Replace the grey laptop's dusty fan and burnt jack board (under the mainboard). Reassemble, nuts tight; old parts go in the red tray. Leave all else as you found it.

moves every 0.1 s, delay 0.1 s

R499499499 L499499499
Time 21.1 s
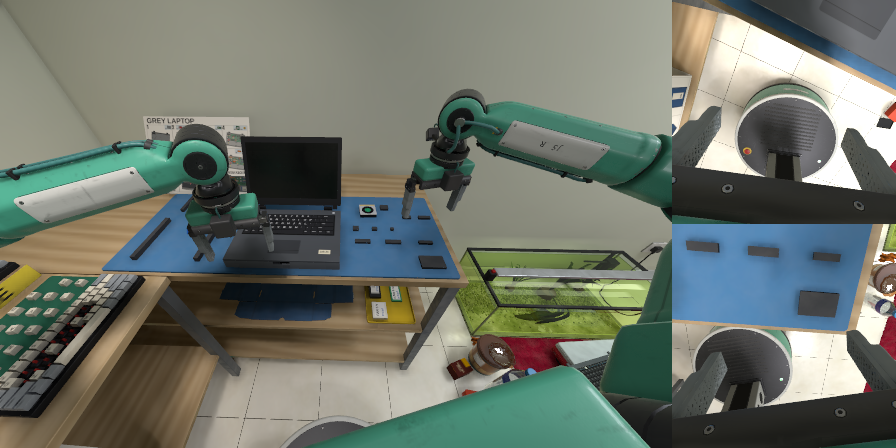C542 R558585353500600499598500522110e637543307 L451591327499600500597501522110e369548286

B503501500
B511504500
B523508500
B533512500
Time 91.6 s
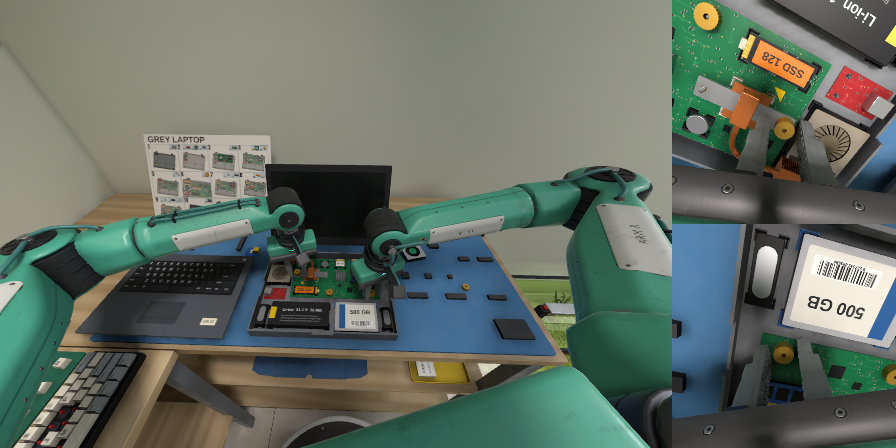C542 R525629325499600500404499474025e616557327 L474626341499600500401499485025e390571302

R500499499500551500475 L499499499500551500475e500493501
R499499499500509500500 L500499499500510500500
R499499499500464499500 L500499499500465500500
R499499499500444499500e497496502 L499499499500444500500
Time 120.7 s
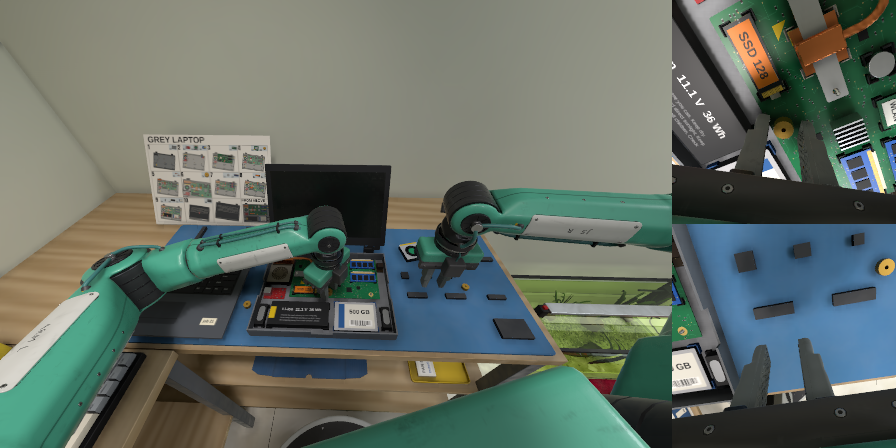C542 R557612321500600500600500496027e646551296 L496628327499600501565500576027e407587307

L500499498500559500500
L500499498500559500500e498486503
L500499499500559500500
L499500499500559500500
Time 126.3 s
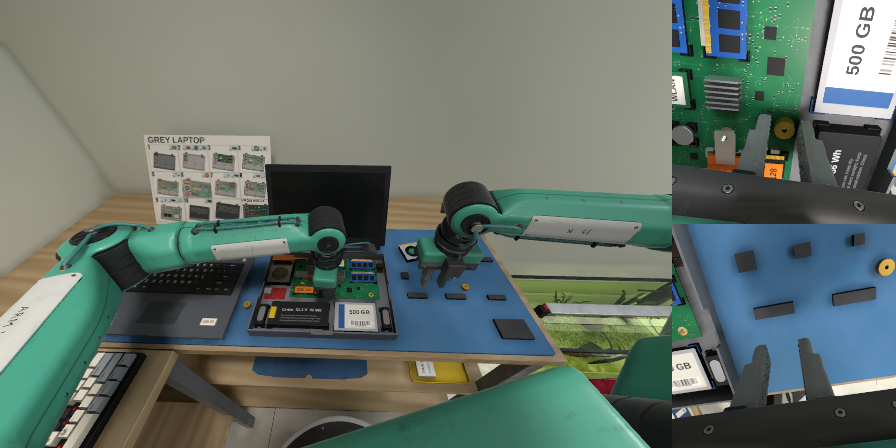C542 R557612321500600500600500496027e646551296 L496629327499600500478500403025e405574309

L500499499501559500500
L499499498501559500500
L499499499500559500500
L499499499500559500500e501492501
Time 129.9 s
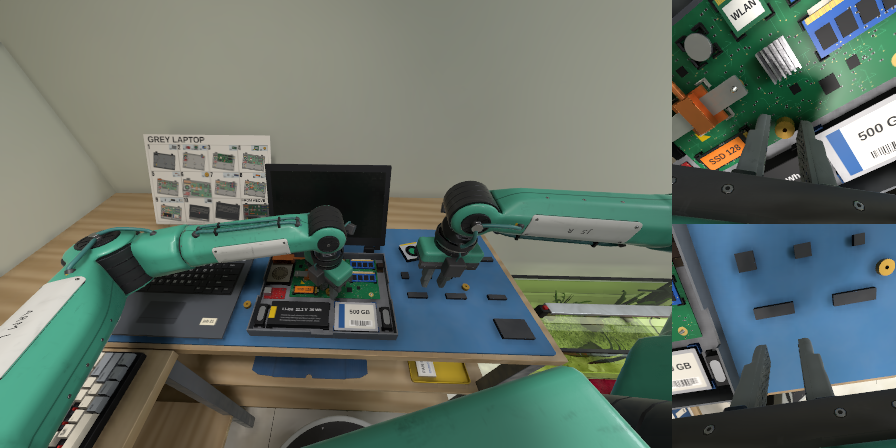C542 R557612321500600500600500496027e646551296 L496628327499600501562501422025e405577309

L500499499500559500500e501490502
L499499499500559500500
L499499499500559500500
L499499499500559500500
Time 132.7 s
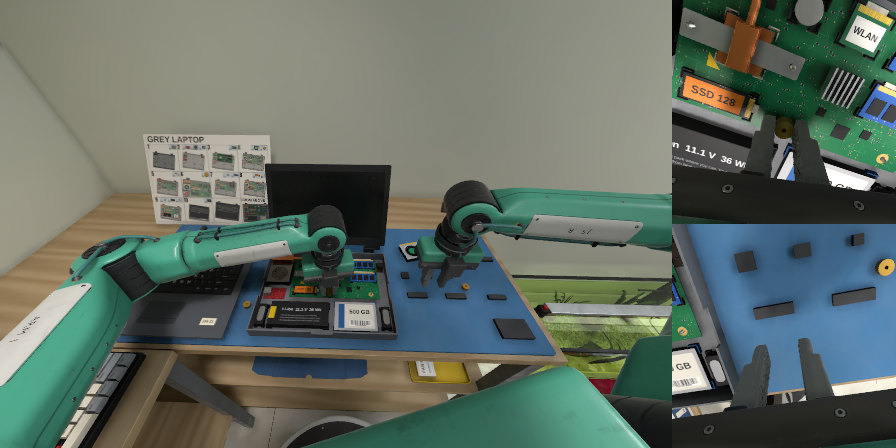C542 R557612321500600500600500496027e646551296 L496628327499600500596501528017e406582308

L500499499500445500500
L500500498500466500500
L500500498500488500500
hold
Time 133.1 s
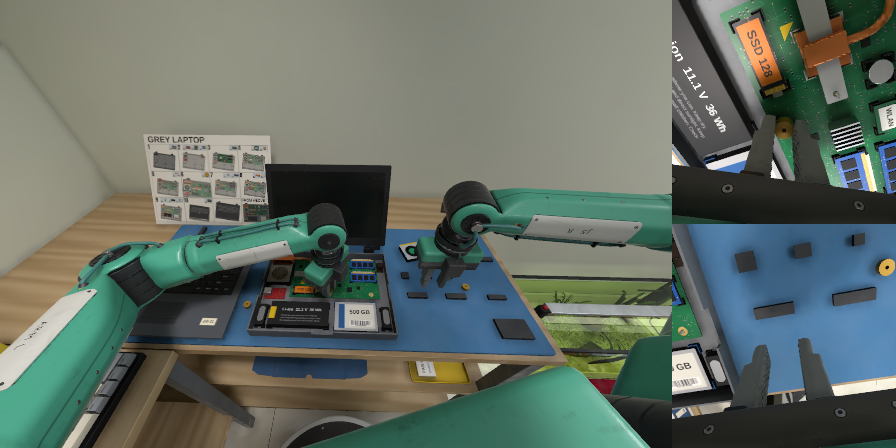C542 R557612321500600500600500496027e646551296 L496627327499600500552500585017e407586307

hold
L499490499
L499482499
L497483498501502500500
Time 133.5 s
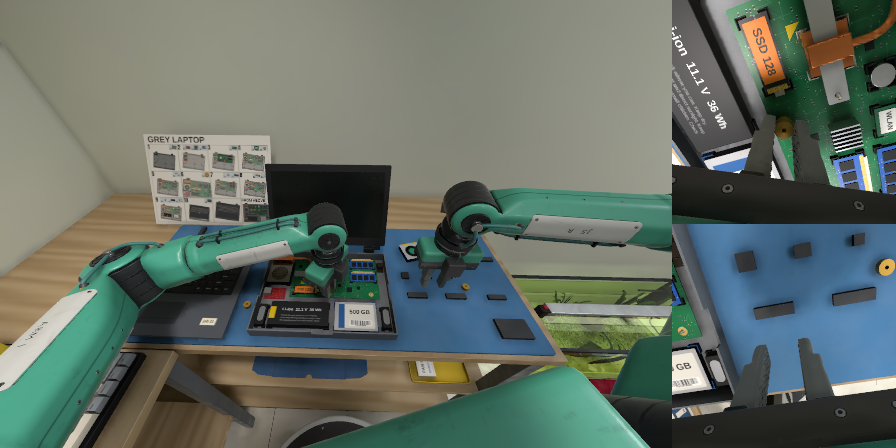C542 R557612321500600500600500496027e646551296 L496626327499600500551500586017e407585307

R497499500 L496488497501505500500
R483500503e485492520 L494492497500508500500
R467501507e472487537 L492496497500513500500e491485500
R455502510e461486547 L486499496500520500500e484478499
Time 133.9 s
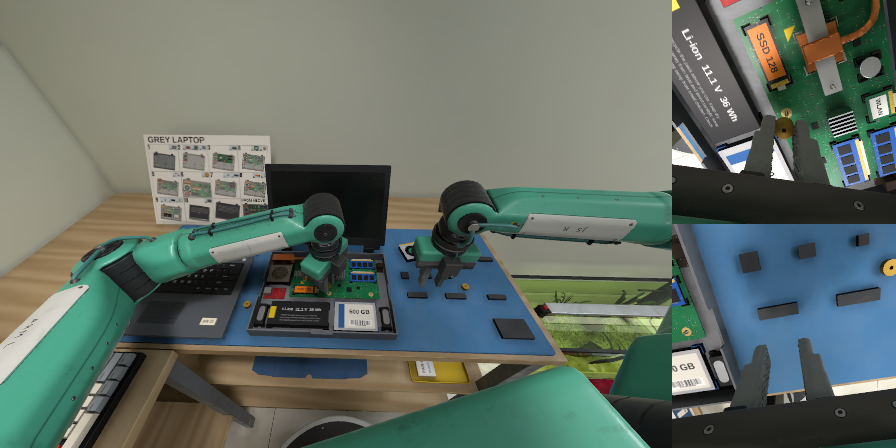C542 R554612322500600500600500496027e643550300 L495620327499600501557500582017e405582308

R449503511e454489548 L481499493500528500500e480484495
R447503511e450492545 L476499490500538499500e475493490
R447502512e449494540 L472499488500545500500e472495487
R447502512e448495535 L470499488500548500500e470495485
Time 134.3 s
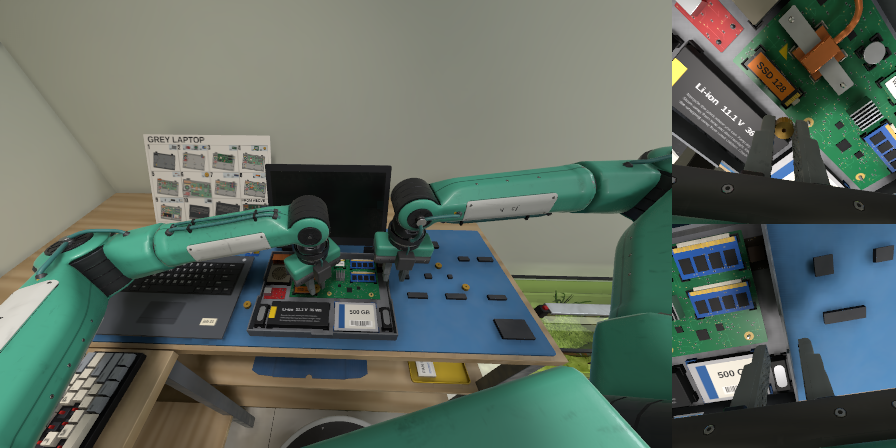C542 R533614327501600500600499496027e624545320 L487620324500600501586500551017e397575305

R448503512e447499531 L470499488500548500500
R448503512e449499526 L470499488500548500500
R447503512 L470499488500549501500
R447503512 L470499489500549501500
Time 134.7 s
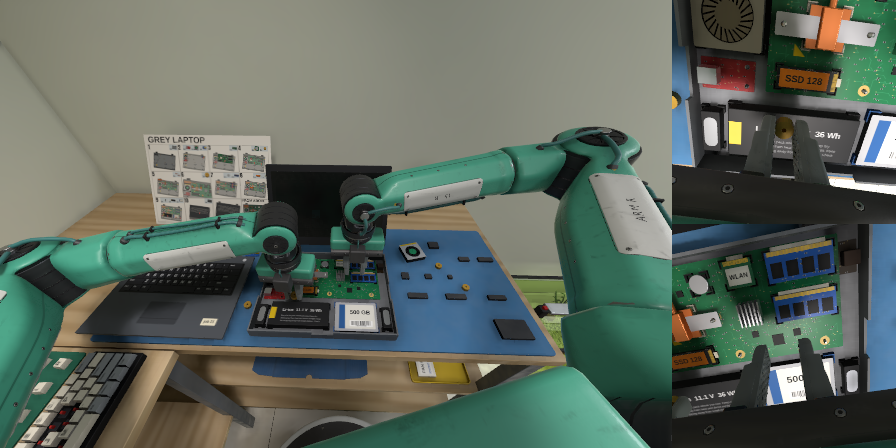C542 R511616333501600500600499496027e601543334 L475620319500600501598500481017e384573298

R450503512 L470499489500548500500
R459505510 L470499488500548500500
R470506507 L471499488500548500500e474493477
R484504504 L474500489500545500500e477492478
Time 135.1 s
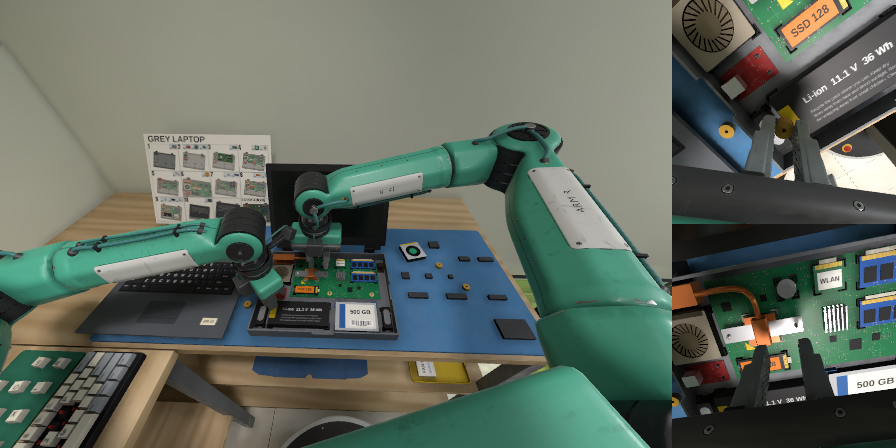C542 R490618338501600500600499496027e580544341 L461620314500600500560500420017e373571289

L476501491501540500500
L479506492501530501500
L481513492500519501500
L486518494500509500500
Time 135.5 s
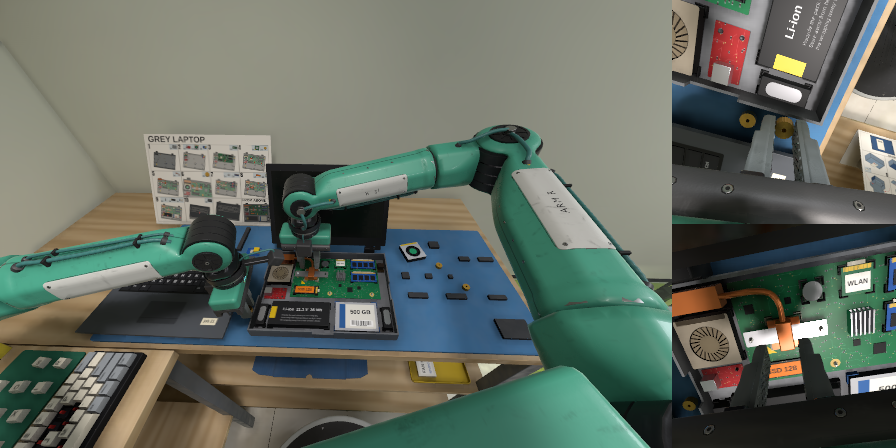C542 R485619340500600500600500496027e576545342 L450621311500600500505500400017e363570280

L490519496500503500500
L495516497
L499511498
L501506499
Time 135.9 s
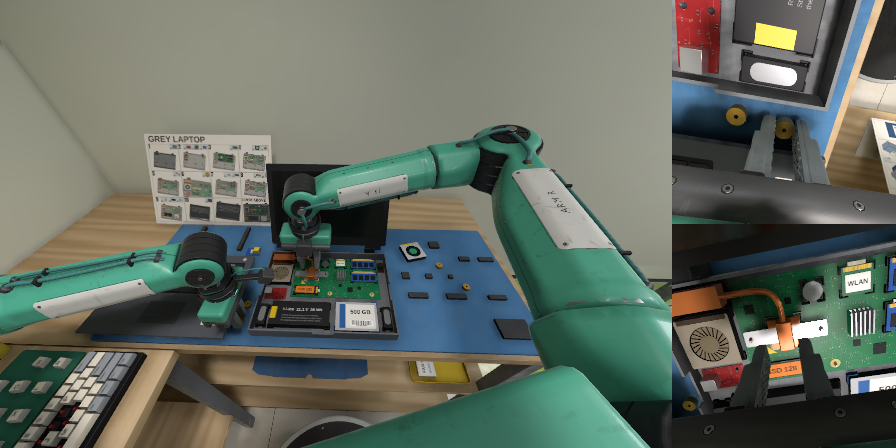C542 R485619340500600500600500496027e576545342 L445629309500600500497500400017e360573274

hold
hold
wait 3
R502499499 L502499500
hold
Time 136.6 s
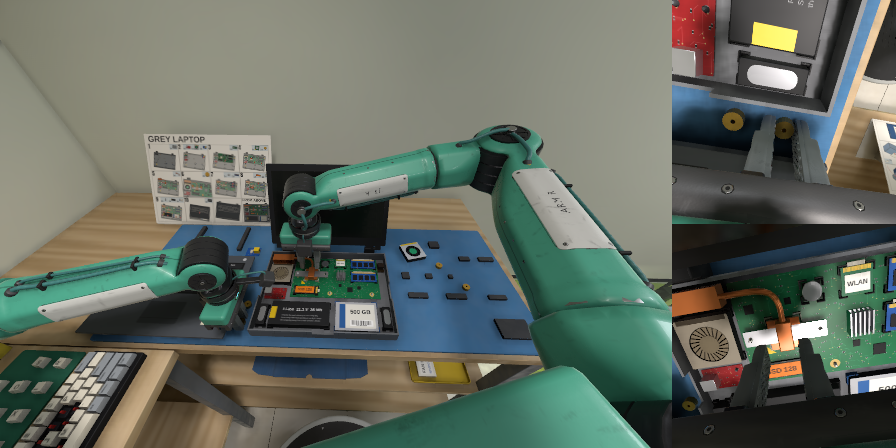C542 R485619340500600500600500496027e576545342 L445631309500600500497500400017e360574274

hold
hold
R501509501
R501518502
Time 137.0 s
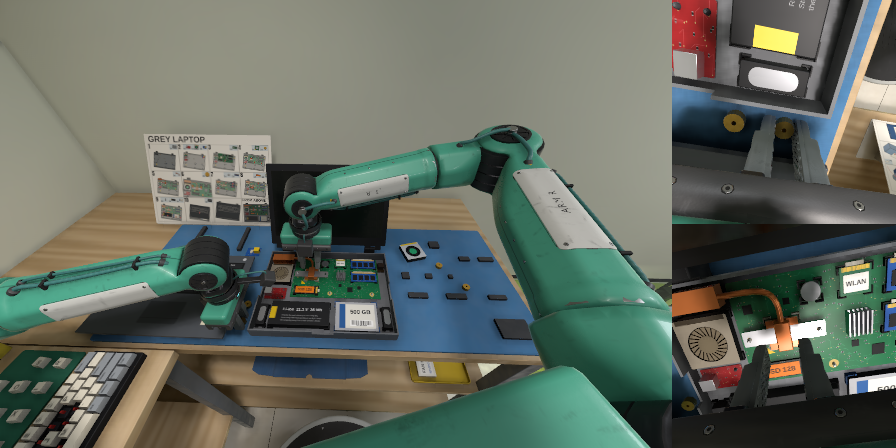C542 R486619340500600500600500496027e576545342 L446631309500600500497500400017e360574275

R501519501
R500514500500500500473e497505501 L500499499500500500510
R500508499
hold
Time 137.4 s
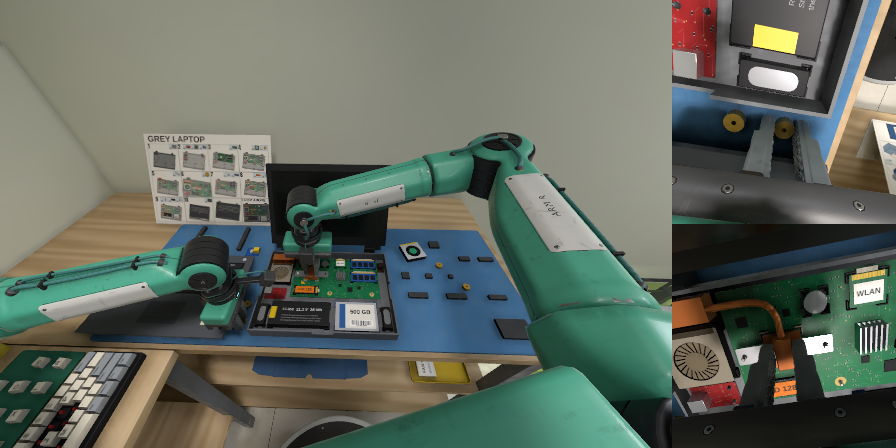C542 R486626340500600500600500496016e575549342 L445631309500600500497500400027e360574274

hold
L501500500
hold
L501497499
L500486499
R500499499 L500475500500500500505
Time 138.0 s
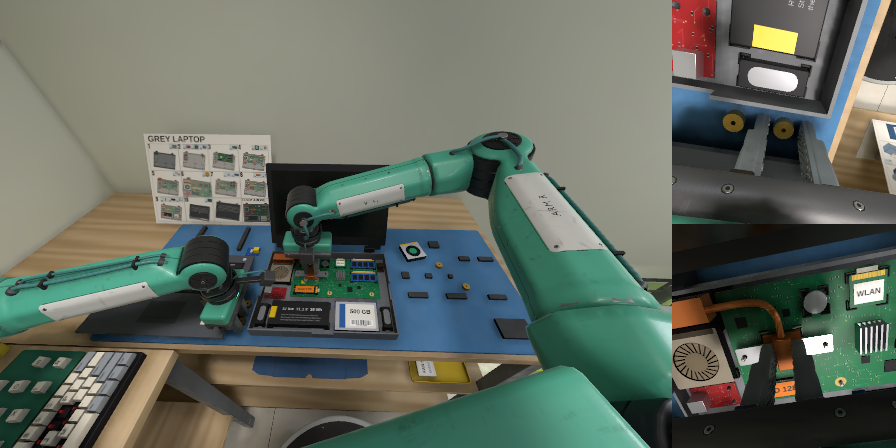C542 R486626341501600500600499496015e575548342 L446631309500600500497500400027e360574275

R501491499 L502474500
R501481499 L505478502500498500500
R504476499 L512485505500491500500
R509478498 L519491508500483500500
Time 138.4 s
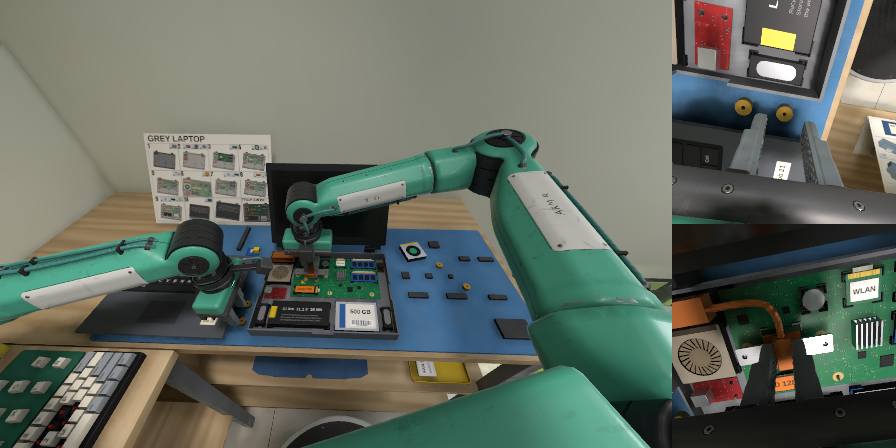C542 R486623340500600500600500496015e576547342 L447621309500600500498500400032e360569276

R518486498 L529496514500475501500e523498528
R528494497 L538498519500469501500e533500535
R540498497 L544498521500465500500e538502536
R548499496 L546498522500464500500
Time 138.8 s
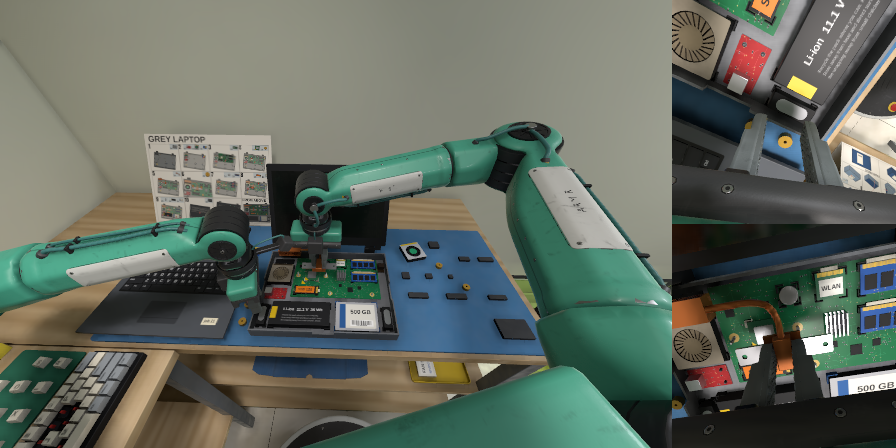C542 R493617340500600500600500496015e584544340 L458619316499600500533500406032e371569288

R552499495 L545497522500463500500
R552499495 L545497522500463500500
R552499495e550501475 L544498522500463499500
R552499495e548503472 L544498522500463499500
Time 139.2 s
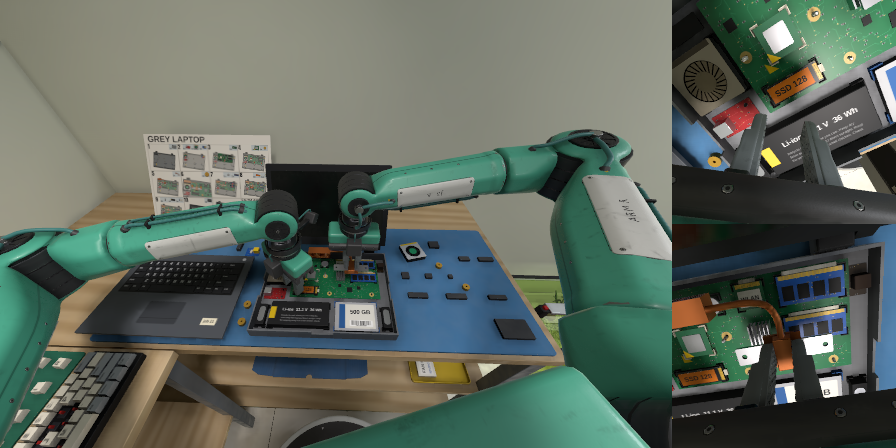C542 R515617338500600500600500496015e606545332 L478618326499600500578500438032e389570302

R551499494e549504468 L543498522500463500500
R551499494 L542500521500465500500
R551498495 L534504517501477500500
R551498496 L524506512501490500500
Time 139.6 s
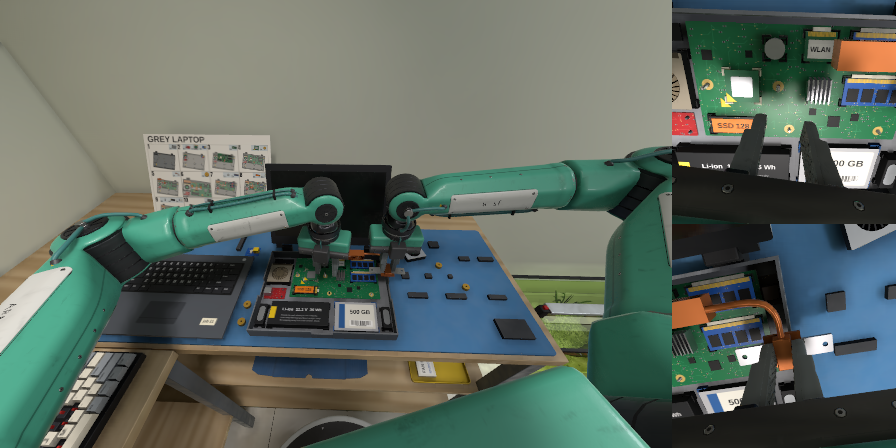C542 R538617336500600500600500496015e627546318 L497617336499600499599500488032e408571310

R550499497 L511505506
R550499500
R546499512
R540498525e513504478
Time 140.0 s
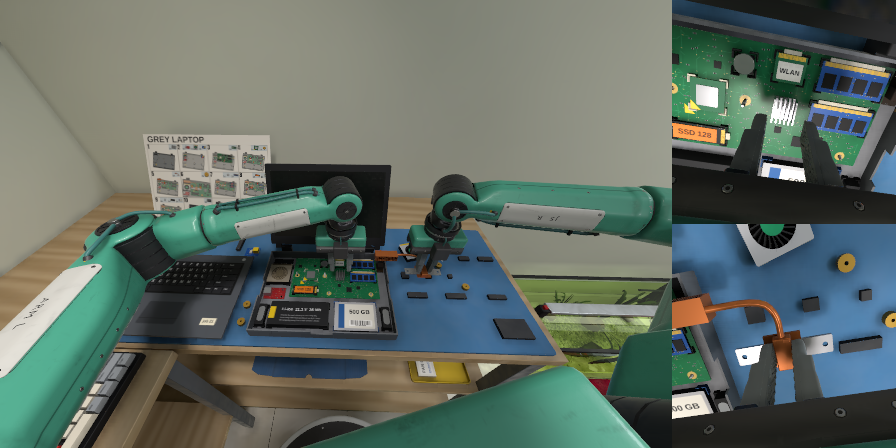C542 R560617335500600500600500496015e644552298 L503620339499600500600501497032e415572312

R530499538e503498495
R520498546
R514498546
R510500543501500500500
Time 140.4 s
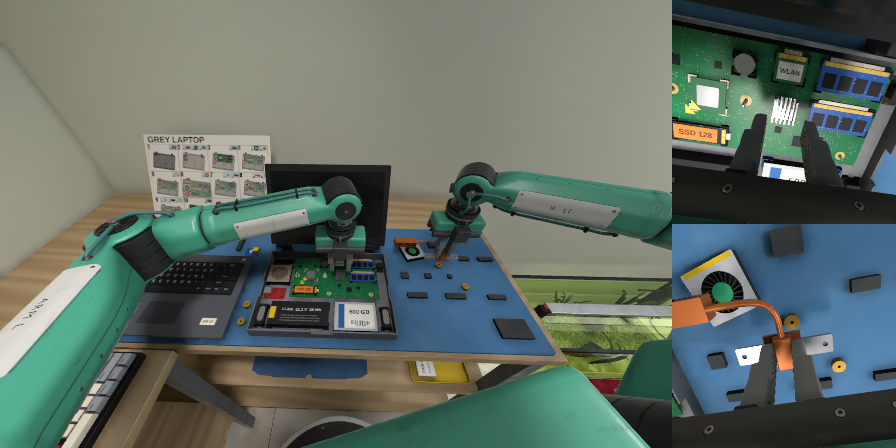C542 R574617350500600499600500496015e647553294 L503620339499600500600501497032e415572312

R508507536
R505514528
R502517518
R501517509
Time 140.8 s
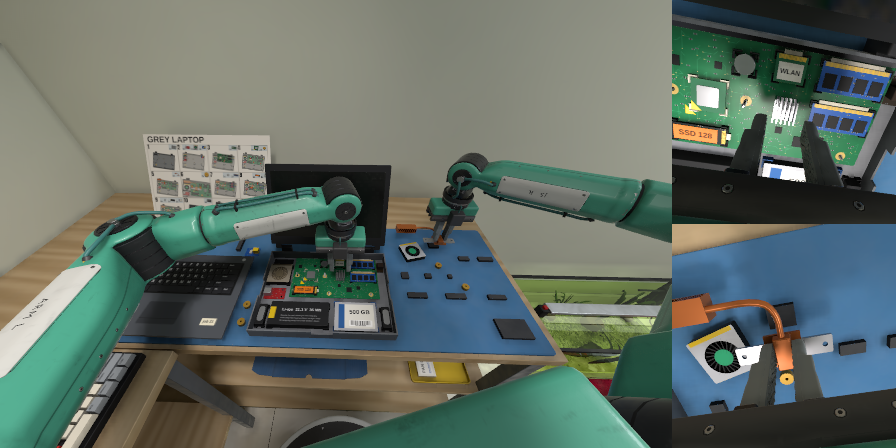C542 R579621366500600499600500496015e643553300 L503620339499600500600501497032e415572312

R500515503
R499512501e497499504
R498507500e498499503
Re498501503
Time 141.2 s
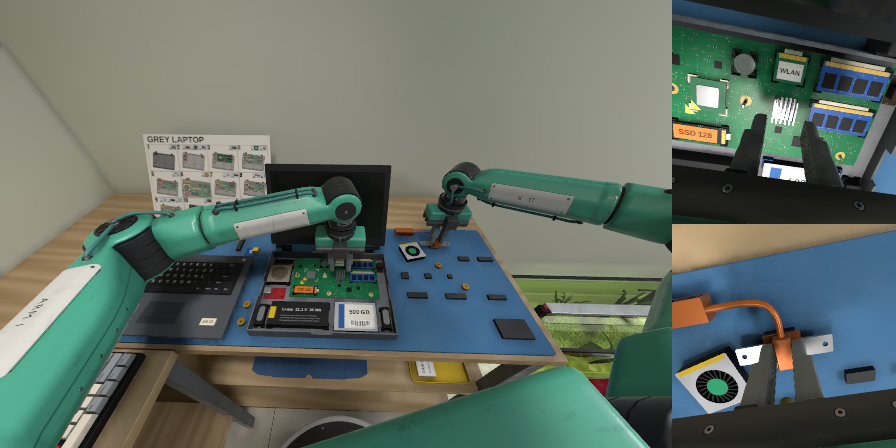C542 R580628369500600500600500496015e642553302 L503619339499600500600501497032e415572312

hold
L500500499
hold
hold
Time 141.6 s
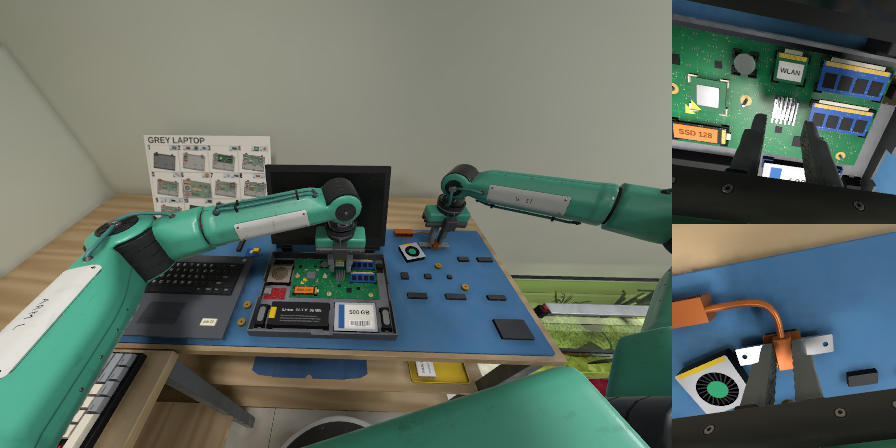C542 R580629369500600500600500496015e641554303 L503620339499600500600501497032e415572312

L499499499
L498499499
hold
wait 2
R499501499500500500513 L500508500
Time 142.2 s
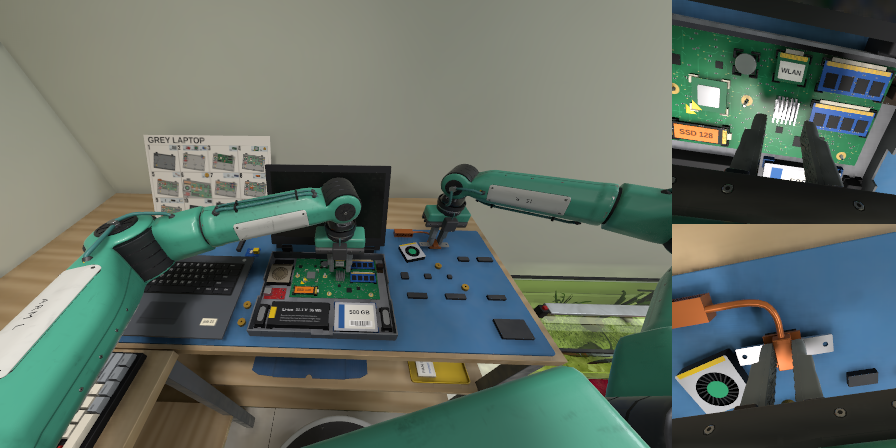C542 R580629369500600500600500496015e642554303 L503620339499600500600501497032e415572312

L500517501501500500500
L500519501
R500496499 L500515499501500500468
R500485498 L499508498
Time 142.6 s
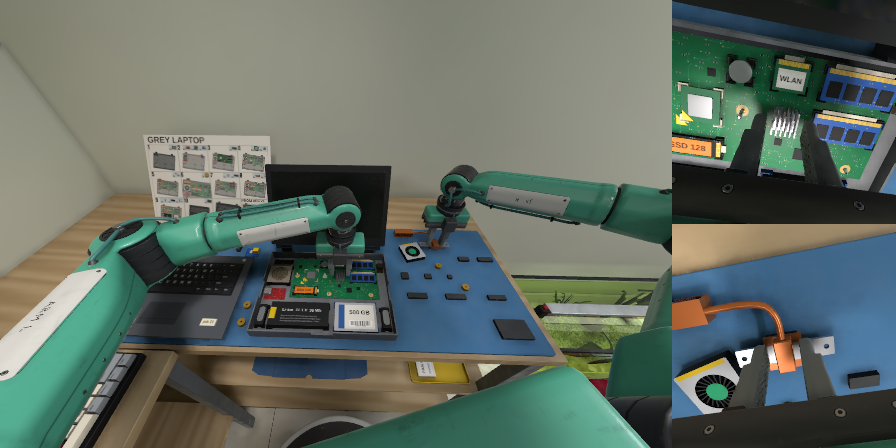C542 R579629369500600499600500496028e641554303 L503626340499600501600501497032e415575312

R499475498
R499473499
R498476499500500500540
R494483496499502501540
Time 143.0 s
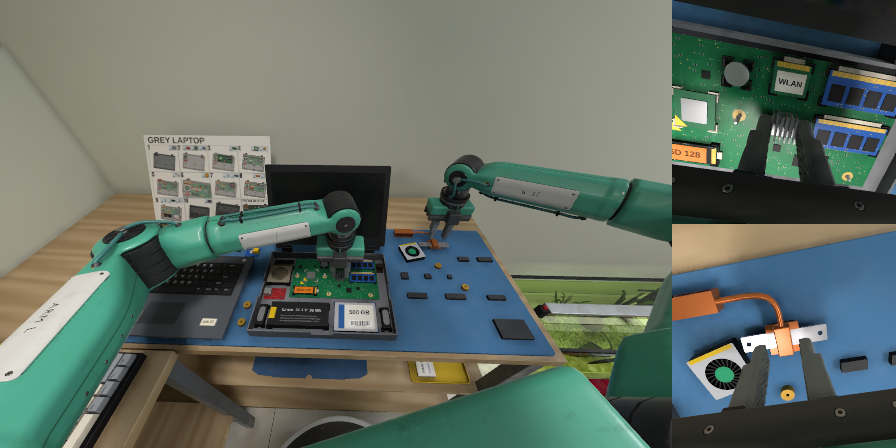C542 R579621369500600500600500496028e642553302 L503628340499600501600501497024e415576312

R489490492498504502527 L499500499
R481495487497508503500 L499491499
R473498482496512504500e495496506 L498480499e500487502
R464499475495516505500 L495474499
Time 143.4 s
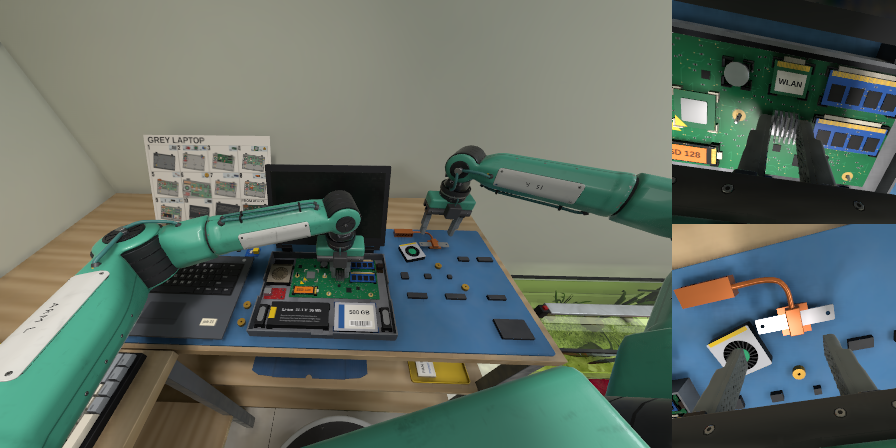C542 R575616366497600497599503490070e642552302 L503627340499600501600501497024e415576312

R457499471494518507500 L489476498
R453500470493519508500 L479483498
R452500470493520508500 L468492499
R453500470492520508500e491499511 L456498499
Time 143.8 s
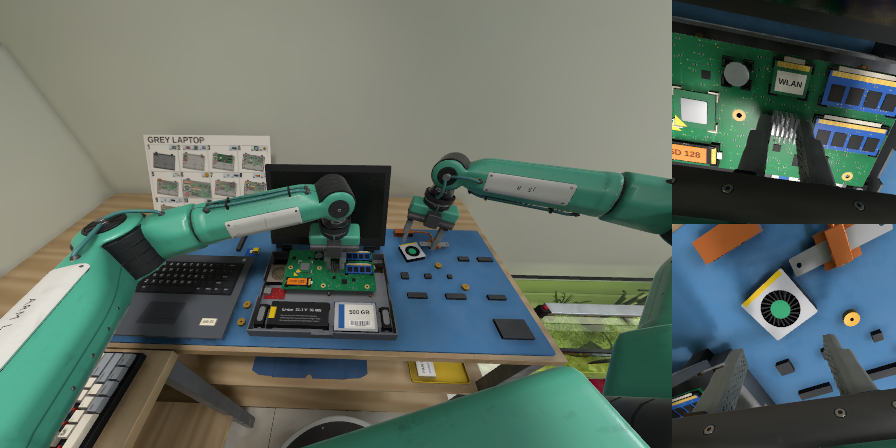C542 R557616355486599491593510463070e639551305 L498618340499600501600501497024e410570311

R453499470492520508500e491499511 L448499498
R452499471493520508500e490501512 L445498498
R452500472493520508500e487500514 L446498498
R450499478493521509500 L446499498
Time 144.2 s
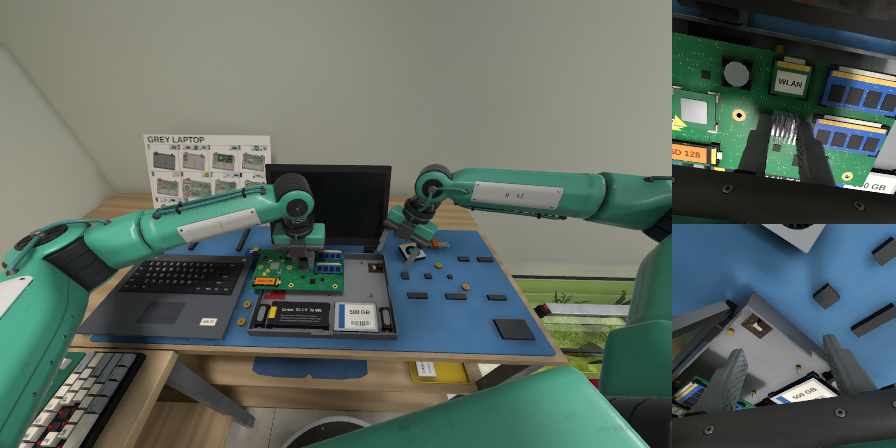C542 R537616342472595487576514436070e635551310 L477617339500600501600500497024e392570303

R448498483493521509500 L445499498e460498472
R446498490493520509500 L445499498e461496470
R445499497493520508500 L445499498e464497469
R445499502493521508500 L445499498e468498469
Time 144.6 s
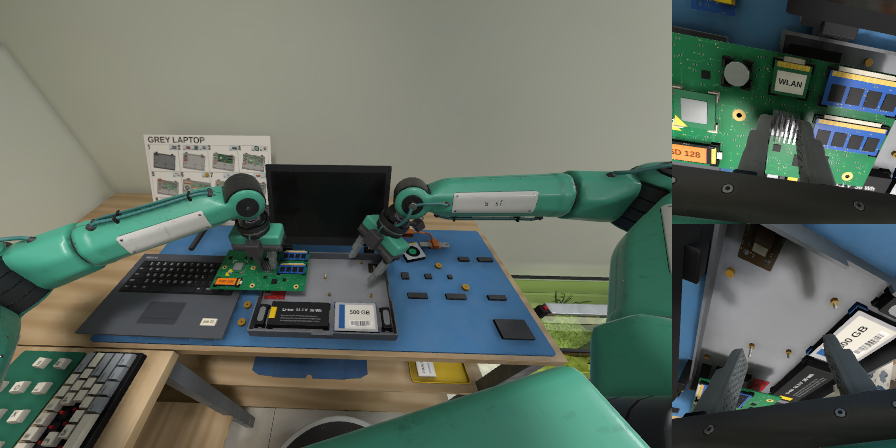C542 R515616335456589488550513415070e627551319 L454617339500600501600500497024e374569291

R445498505493521509500 L446498500e471498469
R446498506493520509500 L447499505e476498472
R447498507493520508500 L449499513e483497479
R448502507494519508500 L456499525
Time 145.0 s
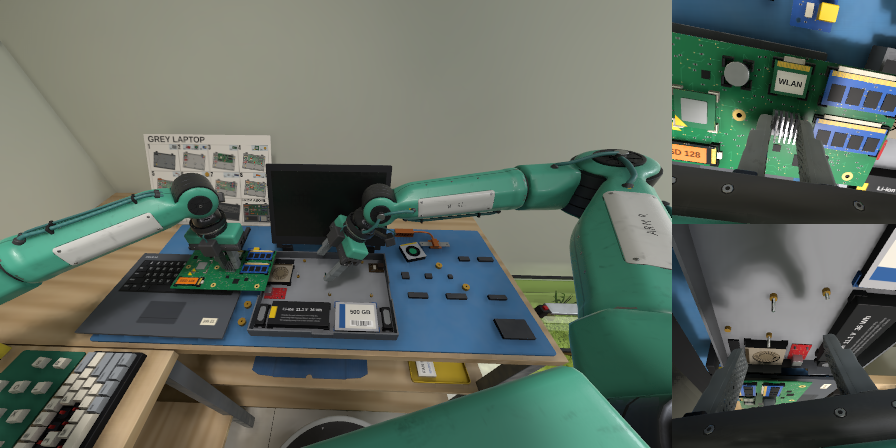C542 R491616337444582494520507402070e612550330 L430617340500600501600500497024e361568277

R451508507495517507500 L464498536
R464515505497510505500 L472498545
R478518504e476510510 L478498549
R490512502501501501500e488506505 L482498549
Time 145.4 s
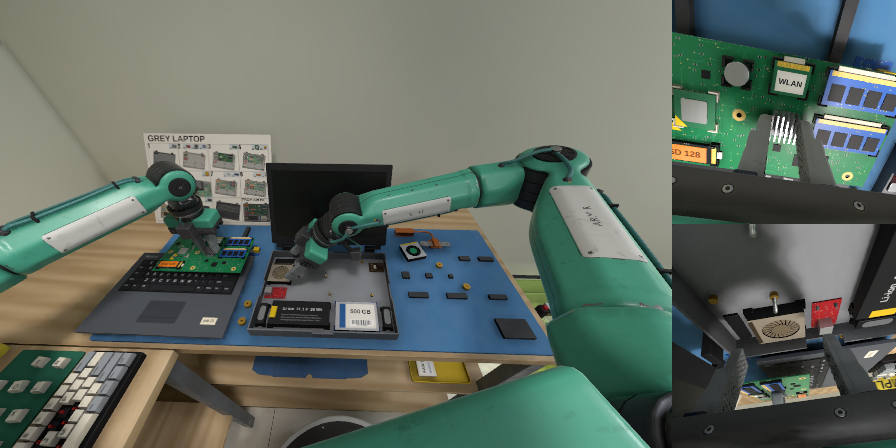C542 R471619340436577501497499400070e597553337 L413617354500600500600500497024e361567277

Re495502502 L483499547
L486504539
L489506531501500500500
L494515519
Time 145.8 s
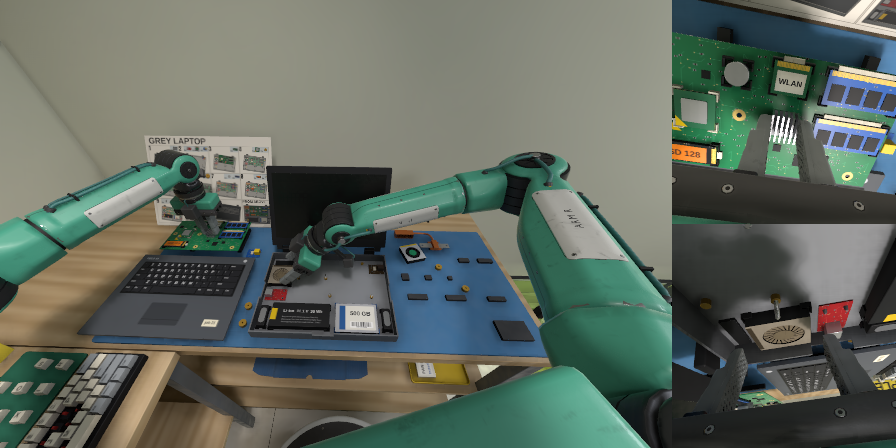C542 R469624341436577502496500400070e593556338 L405619374500600500600500497024e370568287

L497517512
L500516505
L501513501
L501507500
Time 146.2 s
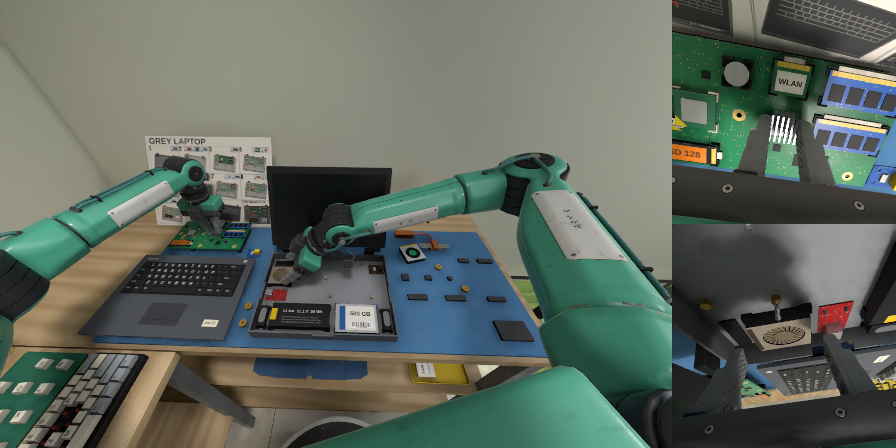C542 R469624340436577502496500400070e593556338 L402627380500600500600500497024e375571291

L501504499
hold
hold
hold
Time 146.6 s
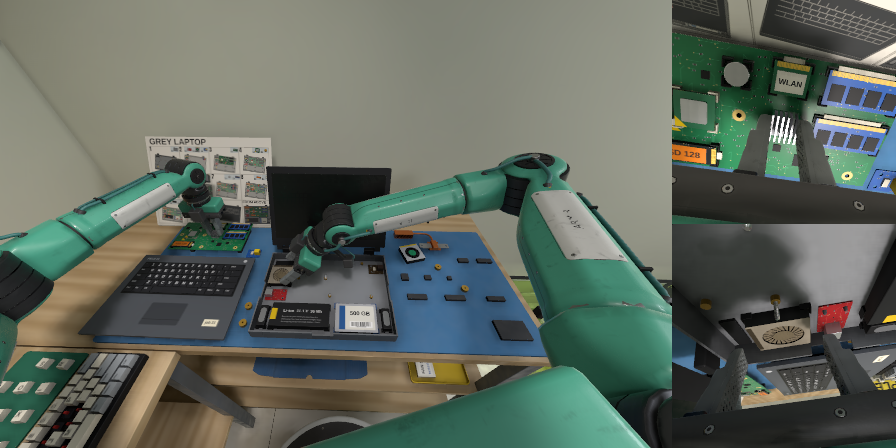C542 R468624341436577502496500400070e593557339 L402628381500600500600500497024e375572291

hold
R494507501500500500503 L501505499500500500510
R489514502 L501505499500500500509
R488515501499500500500
R490511500500500500460 L501499499
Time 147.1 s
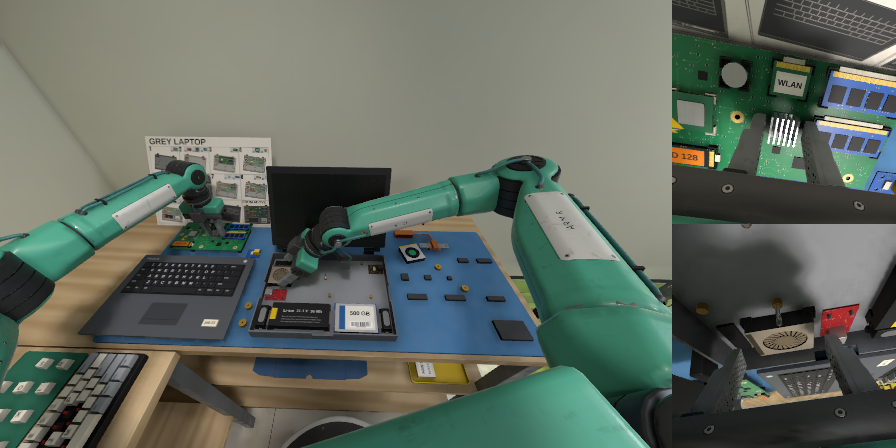C542 R466628341436577502497500400073e590559340 L402629381500600500600500496033e375572291

R495506499500500500460 L501488499
R499502499500500500460 L501477499
R500501499500500500490 L501474499
R500501499500500500490 L501479499500500500491
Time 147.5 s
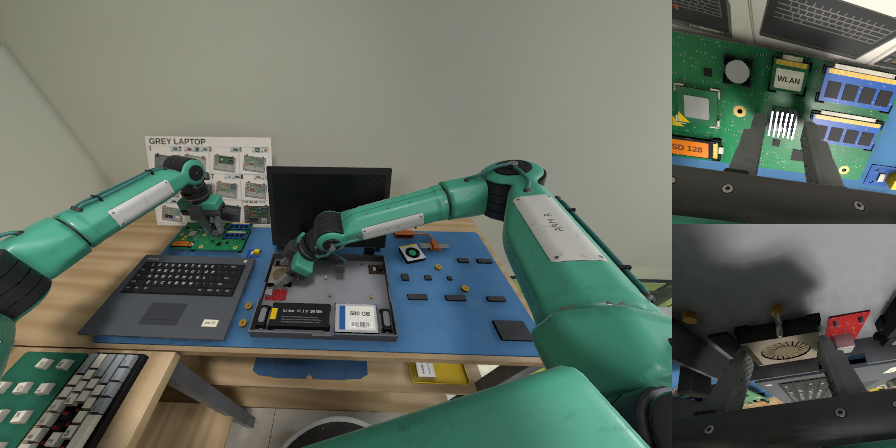C542 R463631341436577502497500400059e587561340 L402624381500600500600500497033e375570291

R500501499500500500490 L502487498500503500500
R500499499 L504492497500506500500
R500490499 L507495496500509500500
R500479499 L510498495500513501500
